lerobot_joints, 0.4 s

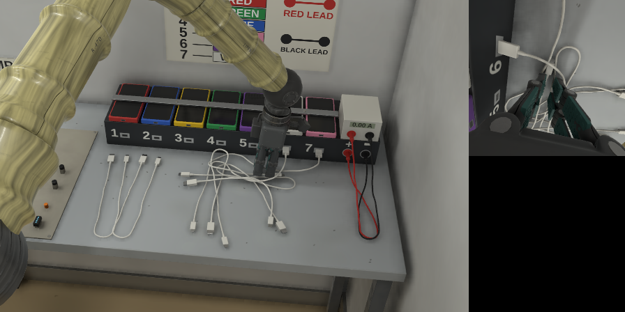R joints 112 -7 -27 84 50 -45 28, 815 -357 33, -3 10 -99, -96 -29 0, 15. Torso joints 724. Base. Camera -232 -666 974, 72 27 -64, 37 -93 3
{"j1.pos": 111.9, "j2.pos": -6.9, "j3.pos": -26.9, "j4.pos": 84.3, "j5.pos": 49.8, "j6.pos": -45.2, "j7.pos": 27.6, "grip.pos": 14, "t1.pos": 723.6, "forward.pos": 0.0, "left.pos": 0.0, "turn_left.pos": 0.0}

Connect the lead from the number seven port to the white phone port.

{"j1.pos": 110.8, "j2.pos": -6.1, "j3.pos": -26.9, "j4.pos": 83.2, "j5.pos": 49.7, "j6.pos": -44.9, "j7.pos": 27.5, "grip.pos": 14, "t1.pos": 723.6, "forward.pos": 0.0, "left.pos": 0.0, "turn_left.pos": 0.0}
